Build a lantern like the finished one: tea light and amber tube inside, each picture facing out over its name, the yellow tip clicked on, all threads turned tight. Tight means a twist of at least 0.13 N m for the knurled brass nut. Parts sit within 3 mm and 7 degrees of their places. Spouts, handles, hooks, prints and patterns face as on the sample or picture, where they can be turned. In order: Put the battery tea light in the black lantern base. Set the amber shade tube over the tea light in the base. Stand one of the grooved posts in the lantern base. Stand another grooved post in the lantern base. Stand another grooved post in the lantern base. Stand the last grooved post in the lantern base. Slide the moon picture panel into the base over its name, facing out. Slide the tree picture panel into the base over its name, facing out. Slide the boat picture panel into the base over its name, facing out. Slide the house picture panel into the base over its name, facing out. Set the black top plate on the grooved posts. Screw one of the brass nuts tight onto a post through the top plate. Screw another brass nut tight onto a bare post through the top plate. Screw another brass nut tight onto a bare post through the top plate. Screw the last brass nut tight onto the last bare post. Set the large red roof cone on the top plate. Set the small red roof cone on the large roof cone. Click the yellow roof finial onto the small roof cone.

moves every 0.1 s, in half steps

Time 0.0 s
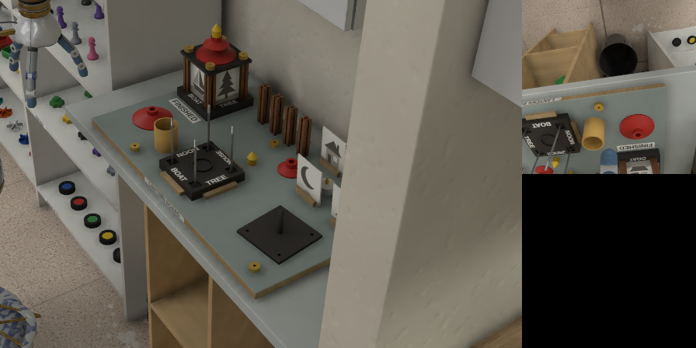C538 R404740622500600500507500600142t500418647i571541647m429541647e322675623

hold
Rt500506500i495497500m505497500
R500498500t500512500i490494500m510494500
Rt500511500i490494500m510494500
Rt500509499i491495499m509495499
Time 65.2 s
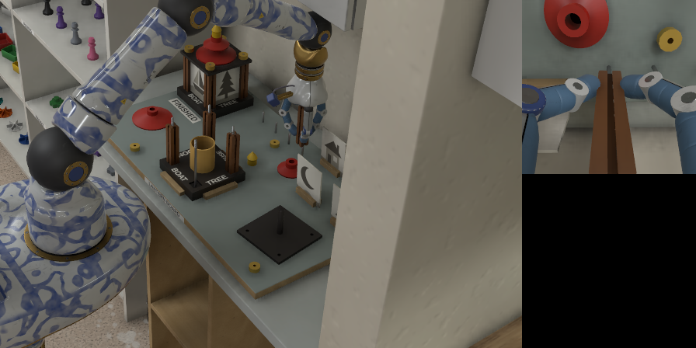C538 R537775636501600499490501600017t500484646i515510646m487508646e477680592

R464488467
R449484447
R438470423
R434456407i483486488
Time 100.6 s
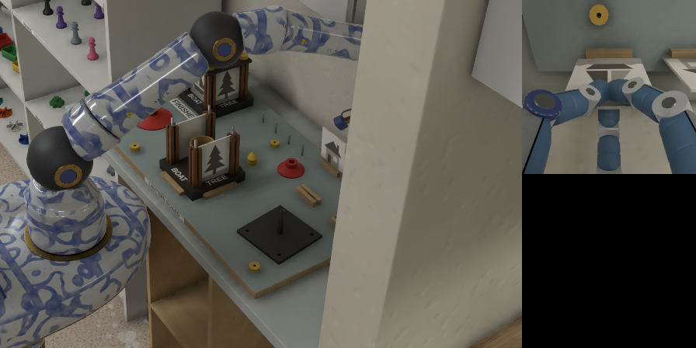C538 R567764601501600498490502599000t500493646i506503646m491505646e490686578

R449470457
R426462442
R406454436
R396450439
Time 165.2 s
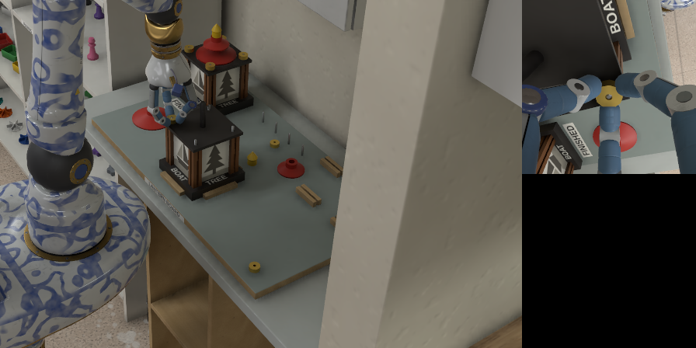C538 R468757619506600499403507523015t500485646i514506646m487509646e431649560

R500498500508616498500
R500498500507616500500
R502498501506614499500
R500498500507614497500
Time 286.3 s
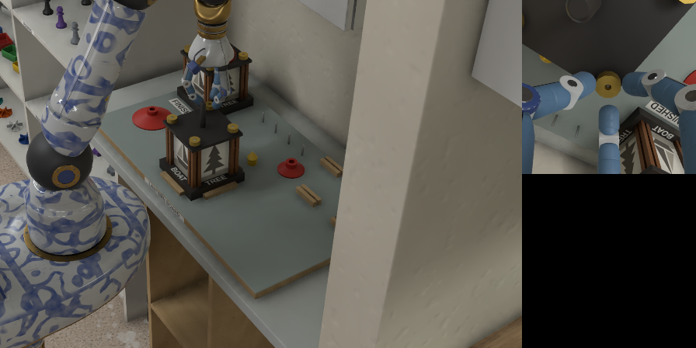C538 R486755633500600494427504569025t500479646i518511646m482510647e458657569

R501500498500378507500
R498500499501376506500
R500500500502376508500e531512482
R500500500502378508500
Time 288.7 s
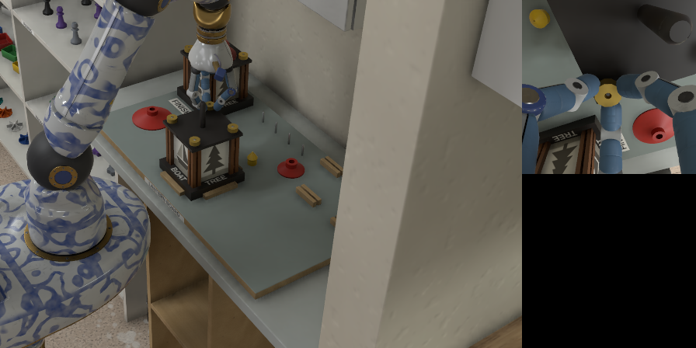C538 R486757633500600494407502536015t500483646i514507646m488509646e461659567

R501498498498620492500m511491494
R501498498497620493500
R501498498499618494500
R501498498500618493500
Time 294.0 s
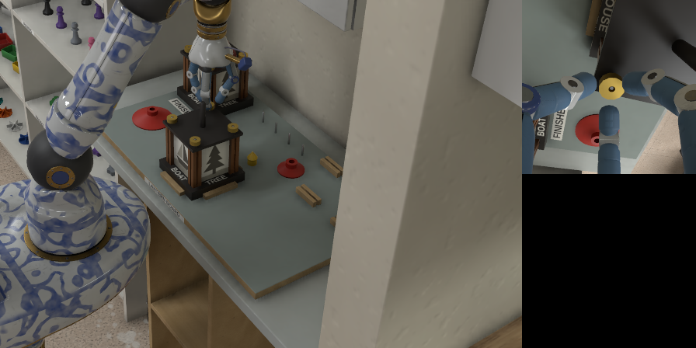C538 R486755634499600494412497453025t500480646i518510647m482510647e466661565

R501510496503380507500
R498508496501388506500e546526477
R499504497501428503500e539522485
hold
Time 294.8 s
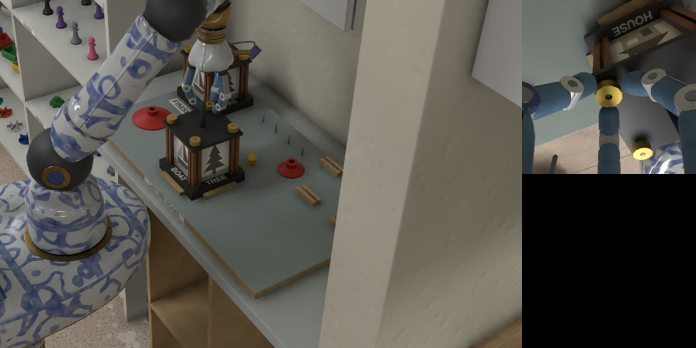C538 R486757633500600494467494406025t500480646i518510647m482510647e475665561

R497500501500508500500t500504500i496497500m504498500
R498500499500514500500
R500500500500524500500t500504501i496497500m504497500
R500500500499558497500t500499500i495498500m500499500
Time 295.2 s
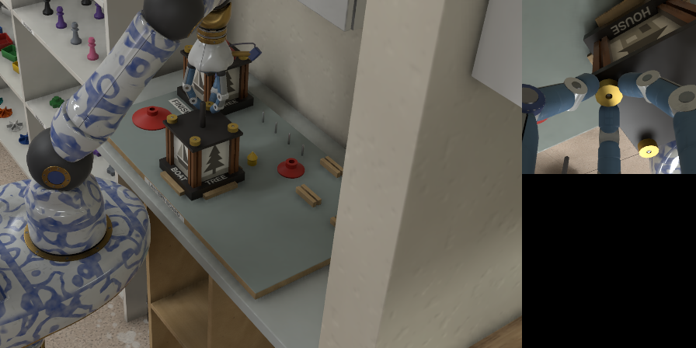C538 R486757633499600494458494410019t500483647i515508647m485509647e474665561

R500500500499594494500t500502499i496498498m504498498
R500500500497614493500t500506496i491496495m508495495
R499500502497618493500t500510495i487494492m513492492
R499498502498620492500t500509496m512492493
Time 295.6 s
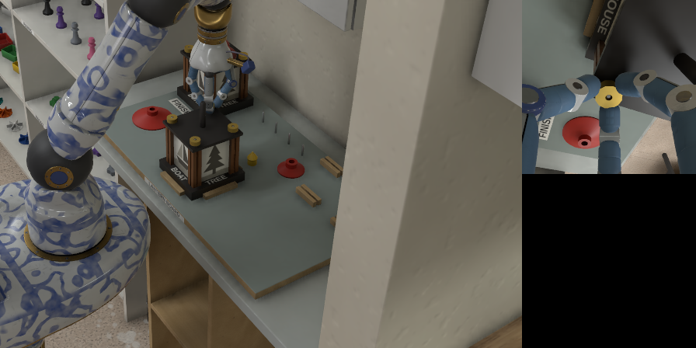C538 R486758633499600493407497463016t500484646i515506646m486509646e467661565

R499498502498620492500
R500498500500620493500i487496494m511492494
R500498500500618493500i487497494
R500498500498618492500
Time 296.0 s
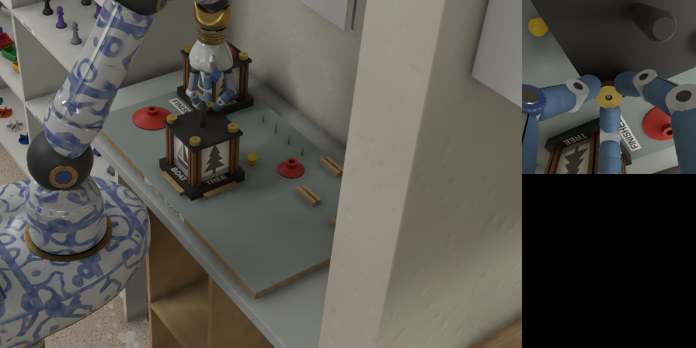C538 R486757633499600494407502537015t500484646i515505646m487509646e460658568

R500498500497620493500
R502498501499620494500
R502498501500618493500
R500498500498618492500
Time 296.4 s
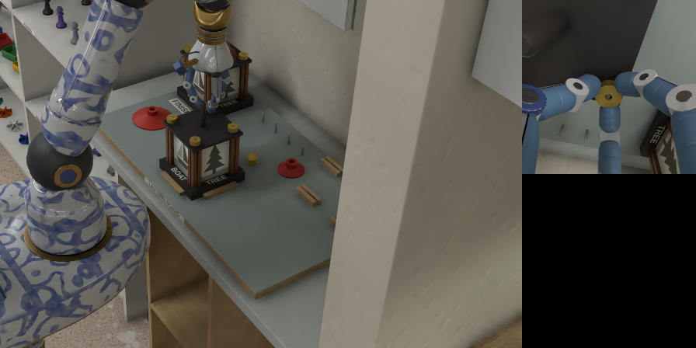C538 R486757633499600494467505594016t500484646i515506646m487509646e456657571

R500498500497620493500
R500498500497618493500
R501498498498618492500
R501498498498620492500i487498494e491498503
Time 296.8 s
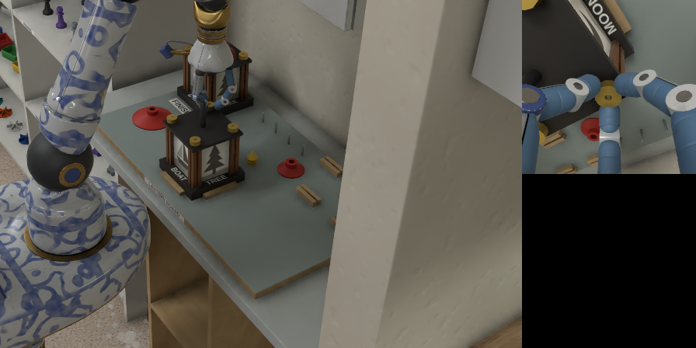C538 R486757633500600494549506587015t500484646i514506646m486509646e453656573

R501498498500620493500
R501498498500620493500
R500498500497618493500
R500498500497618493500
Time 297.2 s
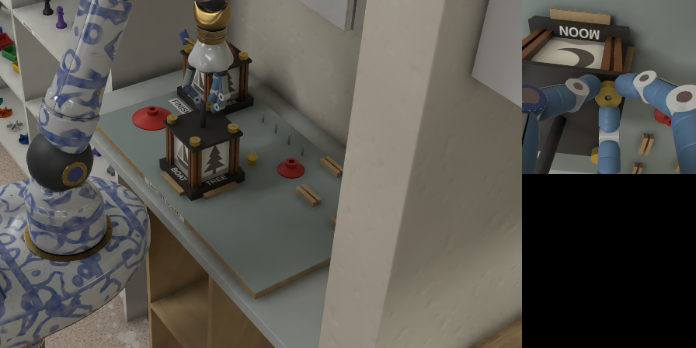C538 R486757633500600494598501519015t500484646i514506646m486508646e451656574

R500498500498618492500
R498498499500620493500
R498498499500620493500
R499498497498618492500
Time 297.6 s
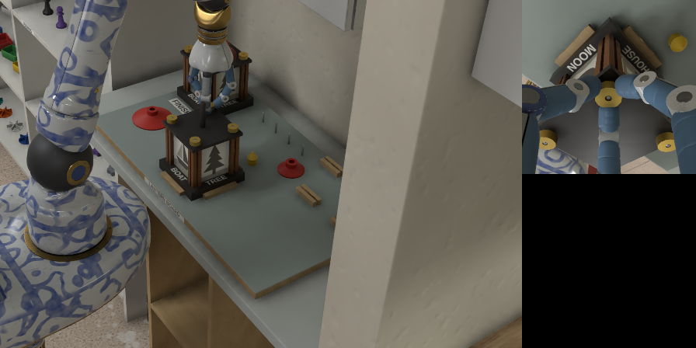C538 R486757633500600494571496430015t500484646i513507646m485509647e448656576

R498498499497618493500
R500498500499620494500
R500498500500612493500
R500498500499572494500
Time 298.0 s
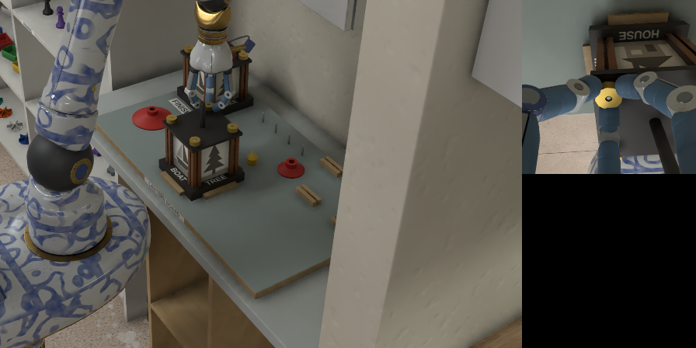C538 R486757633500600494496494400015t500485646i513507646m485509647e446656578

Ri489497495m513492492
Rt500506497i491498496m512493494
R500498500500500500500t500504498i493499497m509494495
R500498500500498500500t500503499i494499498m507496497
R498496499500490500500t500501499i498499499m502498499
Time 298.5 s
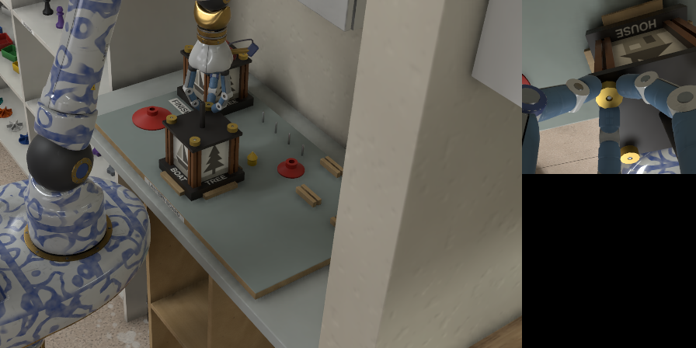C538 R486757633500600494484494401016t500485646i514507646m485509647e445656578

R497494501499476502500t500499500i500500499m499500500
R499490502501440503500i501500500
R499488504501402506500t500499500i501501500m499501500
R501490503502384508500t500498500i501501500m499501500
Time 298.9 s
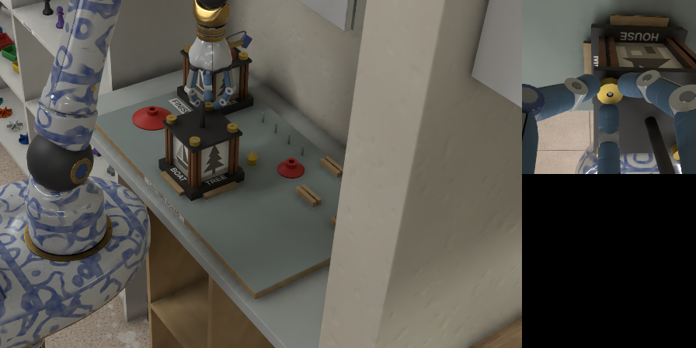C538 R486755633500600494525494403019t500483646i515508646m484509647e446655577

R502496501502382508500
R500498500502382508500t500498500i502501500m499501500
R500498500501380506500i502501500e515502488
R500500500501380506500t500498500i502501500
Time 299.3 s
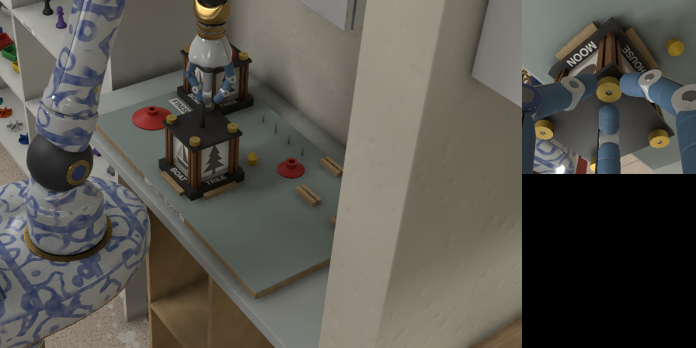C538 R486755633500600494589497455023t500481646i517509646m483510647e448656575

R501500498502380508500t500499501
R500500500502382508500
R500500500500382507500
R500500500500380507500
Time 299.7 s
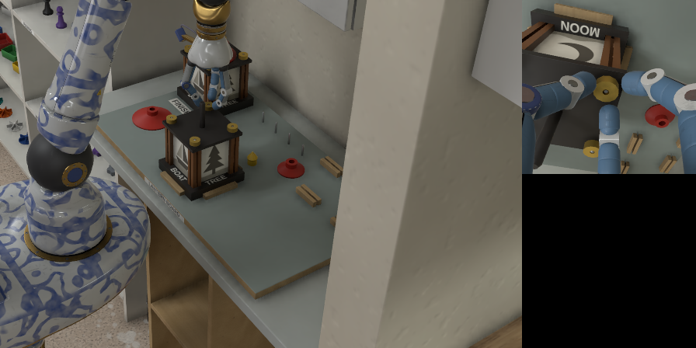C538 R486755633500600494596502528025t500480647i518510646m483511647e451656574

R500498500502380508500
R501500498502380508500
R501500498503382507500
R500500500501382506500
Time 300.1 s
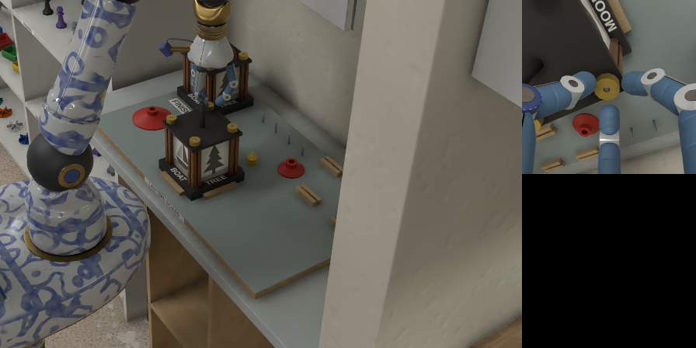C538 R486755633500600494541506591025t500480647i518510646m483511647e453656572

R500500500500380507500
R500500500500380507500
R502500501502380508500e523506486
R500498500502380508500
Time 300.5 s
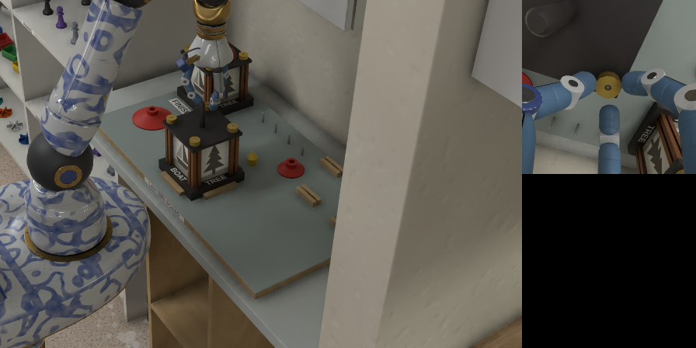C538 R486755633500600494457506590025t500480647i518510646m483511647e457657570

R500500500500382507500
R500500500501382506500
R500500500503380507500
R501500498502380508500
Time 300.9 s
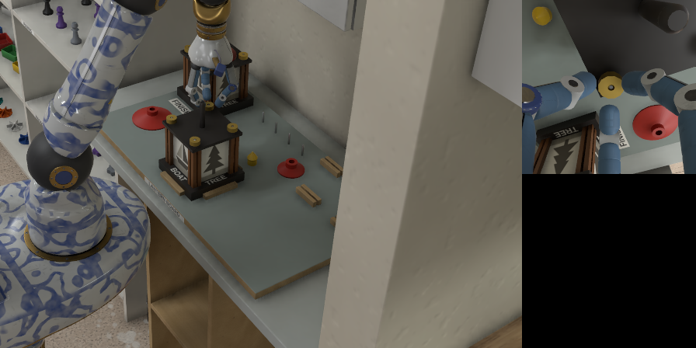C538 R486755634500600494404502526025t500480647i518510646m483511647e461659567

R500500500500382507500e533512483
R498502499502382508500
R499506497502380508500
R501510496503380507500
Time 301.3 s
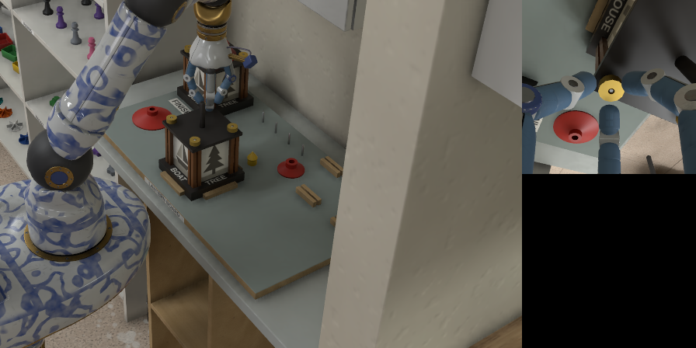C538 R486756633499600494417496444025t500480647i518510646m483511647e468662564

R501510496501390506500e543524478
R499506497501430503500e534520484
R498502499501472503500
R498500499
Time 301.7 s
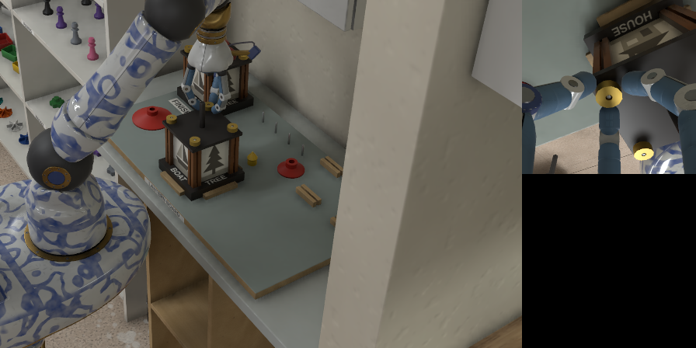C538 R485757633500600494467494406025t500480647i518510646m483511647e475665561

hold
Rt500503500i498499501m503498500
R500500500500506500500t500506500i496498501m505497500
R499500502501510498500i496498500
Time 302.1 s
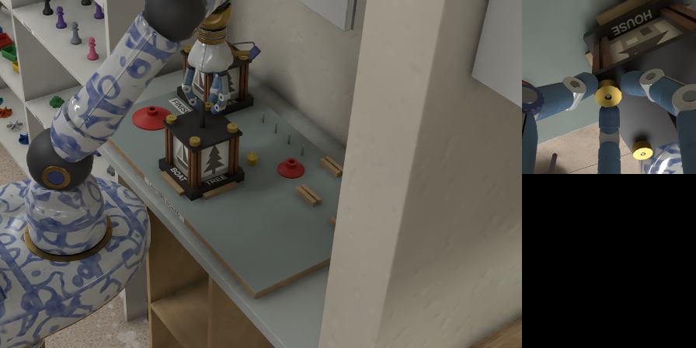C538 R485758633499600494467494406021t500482647i517509647m484509647e475665561

R497500501499514497500i494497500m501499500
R498500499498522499500t500502499i498499499m503498499
R500500500499558497500t500506497i493496496m507495496
R500500500499596494500t500509495i490495494m510493494
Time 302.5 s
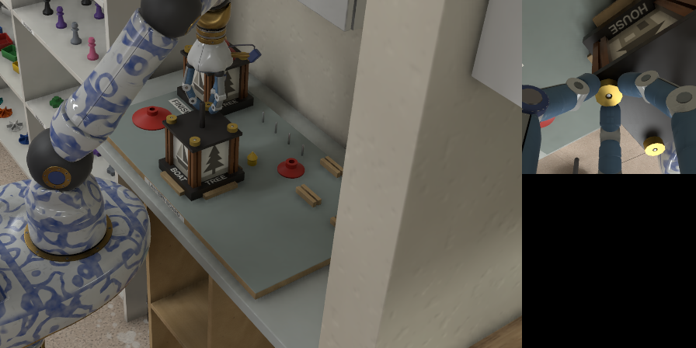C538 R485757633499600493454494412018t500483647i515508648m486510648e472664562

R500500500500614493500t500509496m510492494
R500498500500618493500t500510495i489494494m510491494
R500498500498620492500t500510496i488493494m511490494
R500498500497620493500t500511495i488493493m512490493
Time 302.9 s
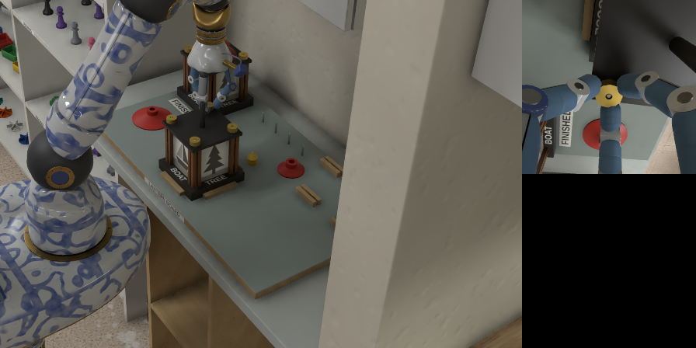C538 R485758633500600494401499484016t500484647i514508647m487509646e464660566

R500498500499620494500
R500498500500618493500m511490494
R500498500498618492500
R500498500497618493500
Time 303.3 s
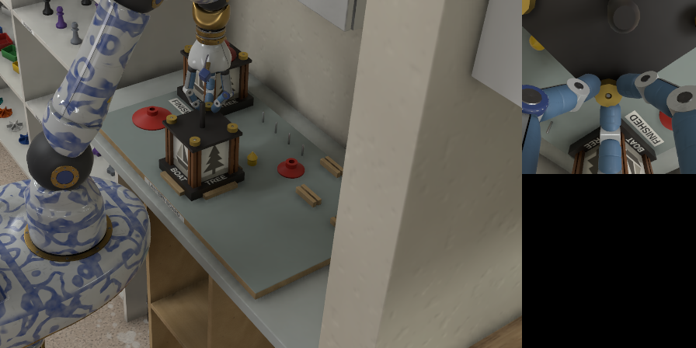C538 R486757633500600494423504564015t500484647i514508646m487509647e459658569

R500498500497618493500
R498498499498618492500
R498498499500620493500
R501498498499620494500
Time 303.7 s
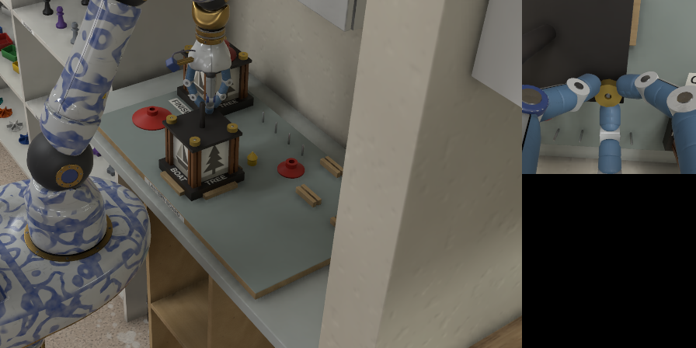C538 R486757633500600494498506600015t500484647i513508646m487509647e454657571

R501498498499618494500
R498498499497618493500
R498498499498620492500
R498498499498620492500i489493495m511489493
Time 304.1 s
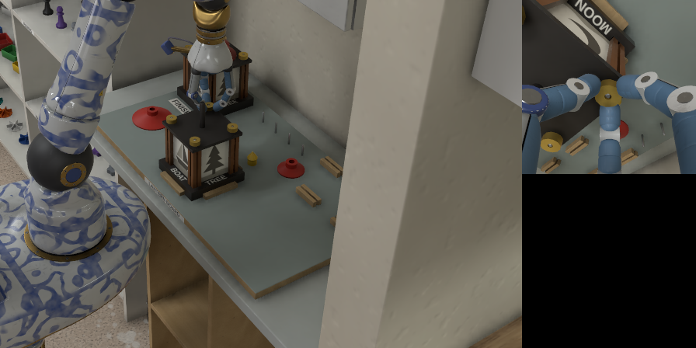C538 R486757633500600494575504566015t500484647i513508646m487509647e451656573

R498498499500618493500e493500503
R498498499499618494500
R499498497499620494500
R498498499497620493500
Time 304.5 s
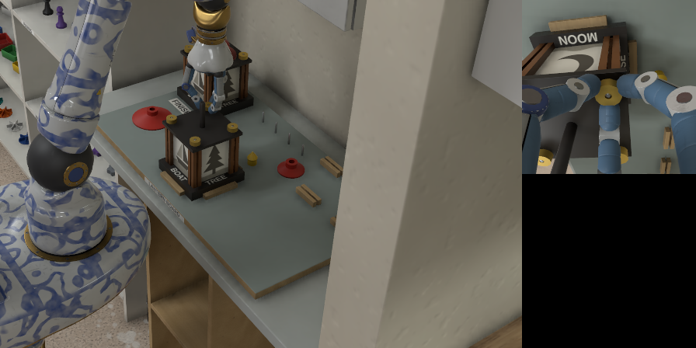C538 R486757633500600494599500487015t500484647i514508647m487508647e450656574

R498498499498618492500
R500500500498618492500i489492494
R498498499500620493500
R500498500499620494500
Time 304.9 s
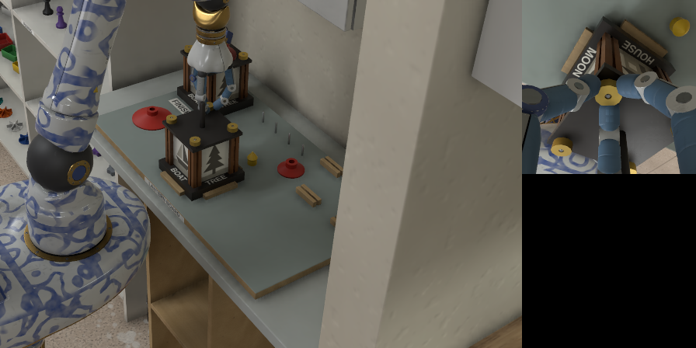C538 R486757632500600494564495423015t500484647i514508647m487508647e447656576

R500498500497618493500
R500498500497610493500
R500500500499572494500
R500500500499528497500
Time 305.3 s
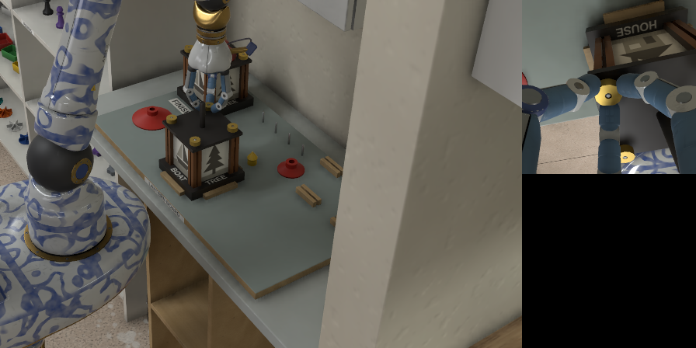C538 R486757632500600494486494401015t500484647i514508647m487508647e445656577

Rt500510495i491493495m509490494
R500498500500500500500t500509496i493494496m507491495
R500498500500498500500t500507497i495496497m505493496
R499498502500490500500t500502499i498499499m502498499
R501494503499476502500t500499500i500501500m500501500
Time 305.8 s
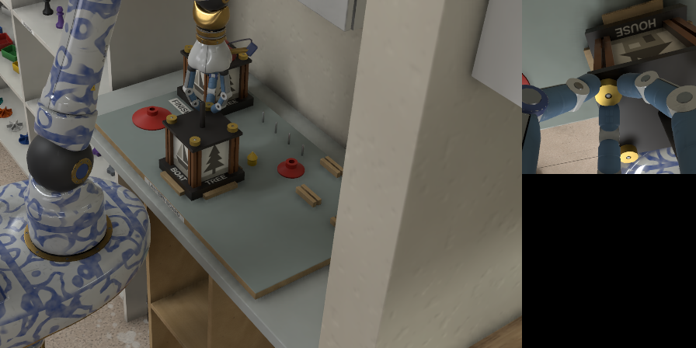C538 R486757632500600494486494401017t500484647i514508647m486508647e445656577

R501490503499440504500i501500500m499501500
R501488506501402506500t500498500i501500500m499501500
R502492504503384507500t500497500i502500500m498501500
R501496503502382508500t500497500i503501500m497501500
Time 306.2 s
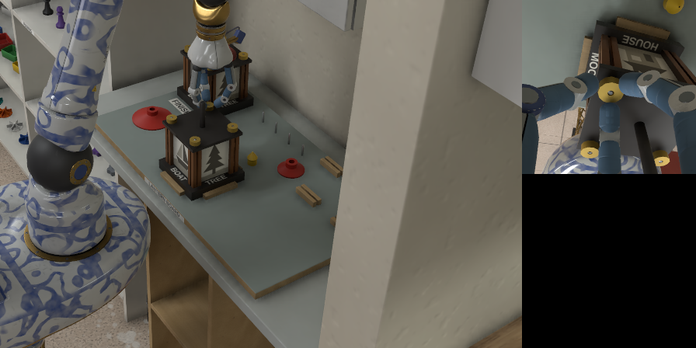C538 R486755633500600494535494407020t500482647i516509647m485510648e446656576

R500498500502380508500
R500498500500380507500t500499500
R500500500500380507500m499500499
R500500500502380508500i500501499
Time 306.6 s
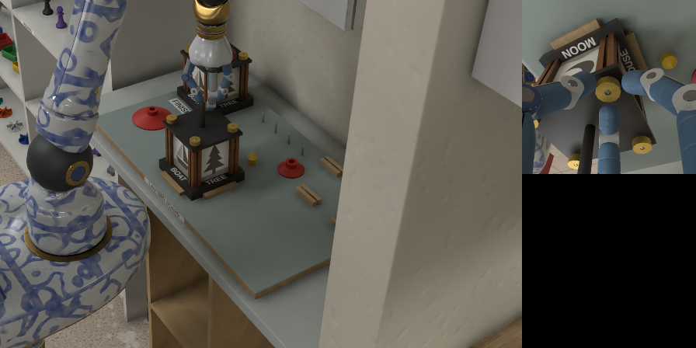C538 R486755634500600493597498476025t500479647i518510647m482511647e449656575

R500500500502380508500e516500487
R498498499503382507500
R501500498503382507500
R500500500500380507500
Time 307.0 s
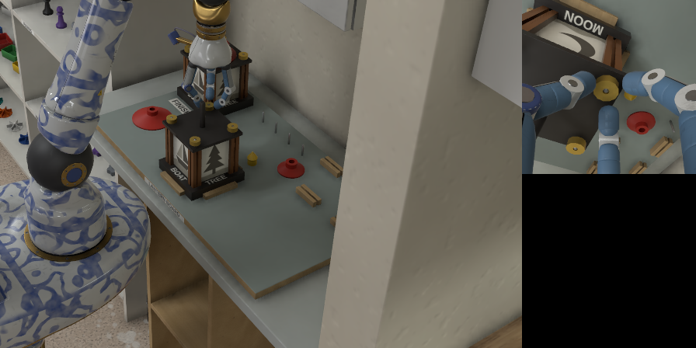C538 R486755633500600494587503549026t500479647i518511646m482510647e451656573

R500500500500380507500
R500500500500380507500
R500500500502380508500
R500500500502380508500
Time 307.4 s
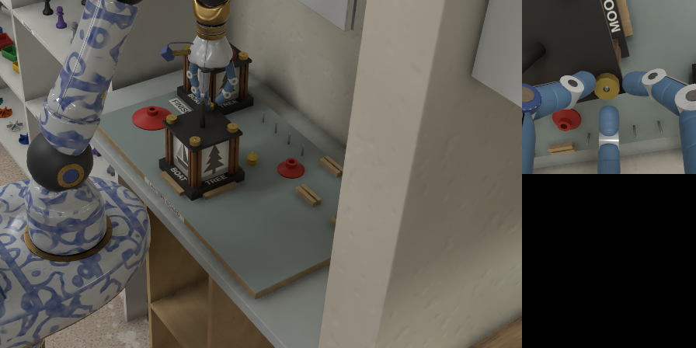C538 R486755633500600494509506599026t500479647i518511646m482510647e454657572

R500500500502382508500
R500498500501380506500e522506485
R500498500501380506500
R501500498500380507500
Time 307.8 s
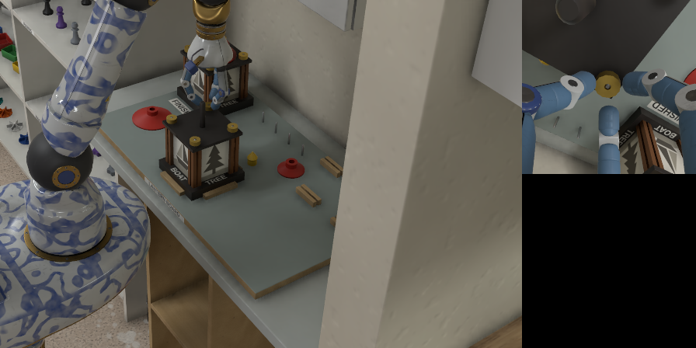C538 R486755634500600494430504571026t500479647i518511646m482510647e458658569

R500500500502382508500
R500500500502382508500
R500500500503382507500
R500500500501380506500
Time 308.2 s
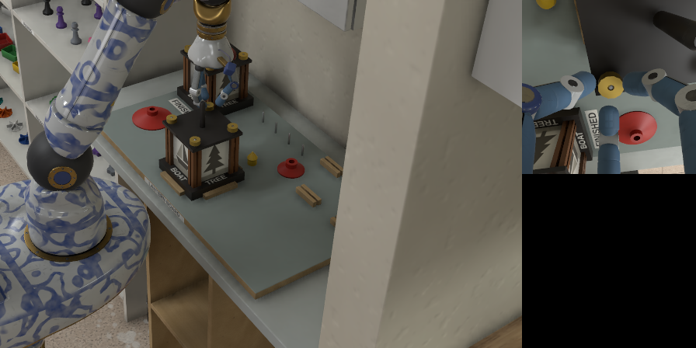C538 R486755634499600494400499493026t500479647i518511646m482510647e463659566

R499504497501380506500
R501508496502380508500
R501510496502382508500
R499508497500390507500e549528480
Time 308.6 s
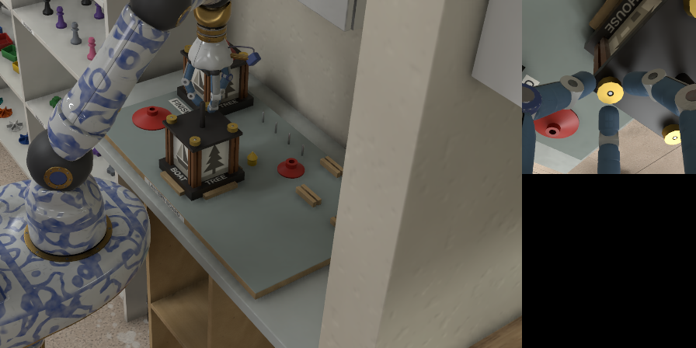C538 R486757633499600494432495427026t500479647i518511646m482510647e470663563

R499504497501428503500e540522483
R501502498502472501500
hold
hold
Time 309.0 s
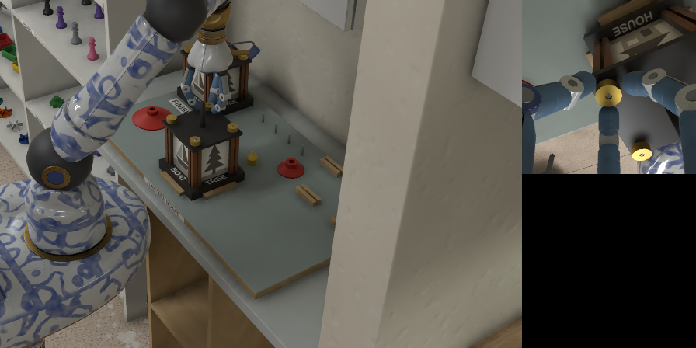C538 R485758633500600494469494405026t500479647i518511646m482510647e475665561

R500500500500504500500t500504500i498499500m502499500
R499500502500508500500t500506500i496498500m504498500
R499500502500514500500t500506500m504498500
R498500499498524499500t500500499i496498500m504498500
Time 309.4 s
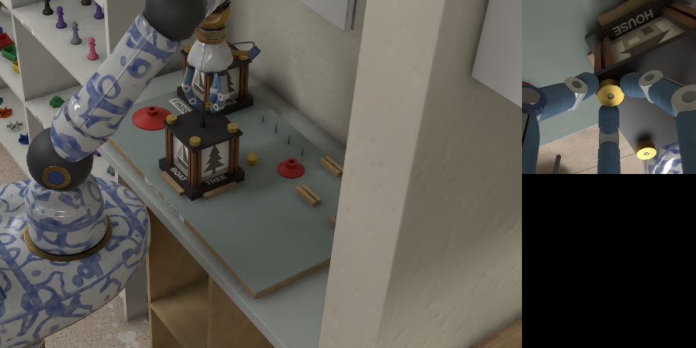C538 R485758633499600494465494406021t500482648i516510646m484509647e475665561

R499500497498560496500i500499500m505497500
R498500499499598494500t500505498i497498498m504498498
R500500500500618493500t500511496i492496495m508495495
R500500500498622492500i490495495m509494494
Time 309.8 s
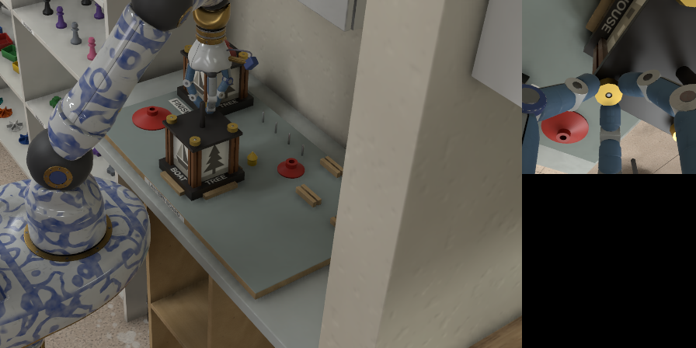C538 R485758633499600494417496444017t500484647i515508646m487509647e469662564

R500498500497622493500t500510496i489494495m509493494
R500498500499622494500t500510496i489494495m510492494
R500498500500622493500t500511495i488493494
R500498500498622492500t500512494i487493493m511491493
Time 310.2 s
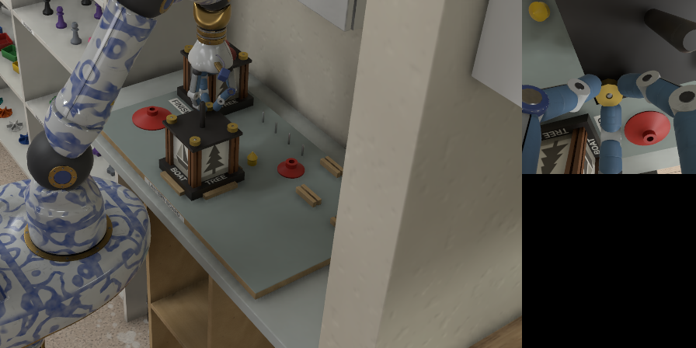C538 R486758633499600494402500518016t500484647i515508646m488509646e462659567

R500498500498622492500t500513494i486492492m512490492
R500498500497618493500t500514494i485492492m513490492
R500498500499602494500t500515493i484491491m514489491
R500498500499586494500
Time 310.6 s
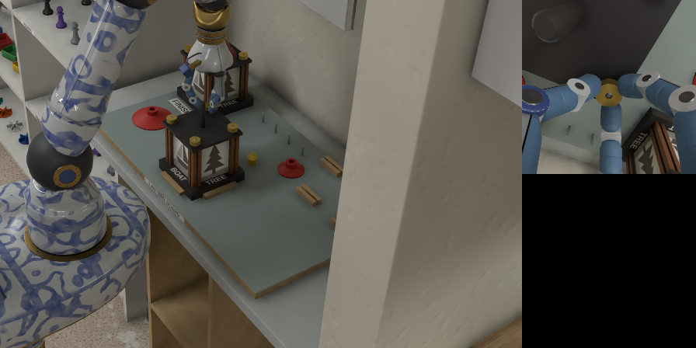C538 R486757633500600494456506590015t500484647i514508646m488509646e457657570

R498498499499578494500
R498498499501574496500
R498498499501574496500
R500498500498576496500
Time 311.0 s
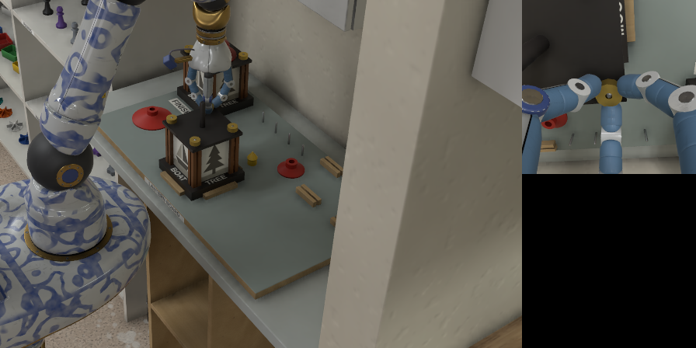C538 R486757633500600494510506599015t500485647i514508646m488509646e454656571

R499498502498576496500t500516492i484491491m513488491
R500498500501574496500
R500498500501574496500
R500498500499576494500t500514493i487493493m510489493
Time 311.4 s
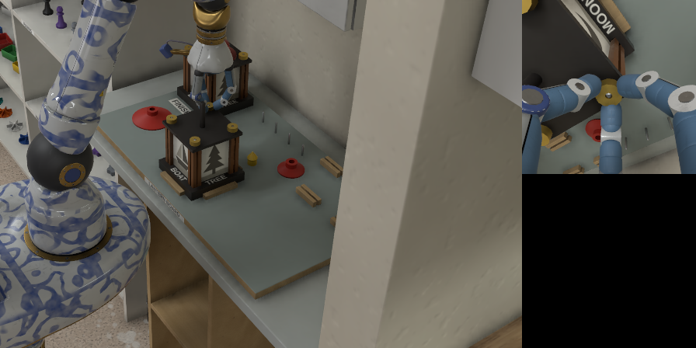C538 R486757633500600494560505580015t500485647i514508646m488509646e452656573

R499498502499576494500t500512494i489495495m508491495
R499498502499574494500
R500498500498574496500t500513493i488495494m509489494
R500498500499576497500t500514492i486495493m510487492e497500501
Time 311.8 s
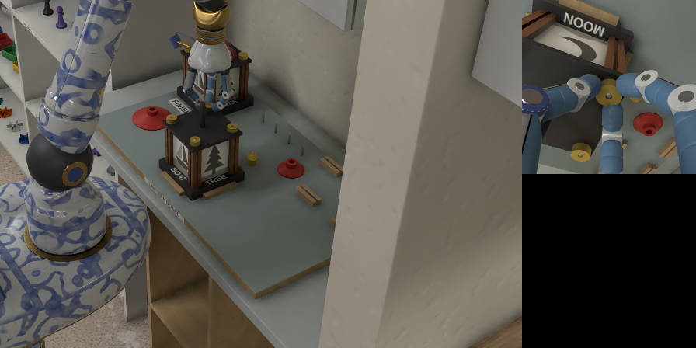C538 R486757633500600493593503538015t500485647i514507646m488511646e451656574

R500498500501576496500t500516492i484494492m512485491
R500498500499572494500t500516492i483494492m512484491
R500498500498556496500i483495492m511483491
R500498500499538497500m510482491
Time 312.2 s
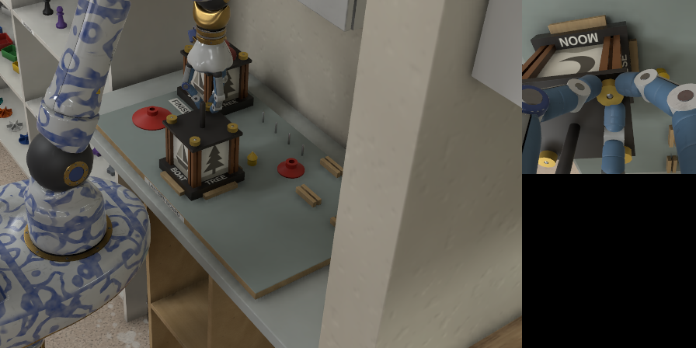C538 R486757633500600494600500494015t500485646i515506646m489512646e450656575

R500500500500496500500i481497491m510481490
hold
Ri482498492m509480491
hold
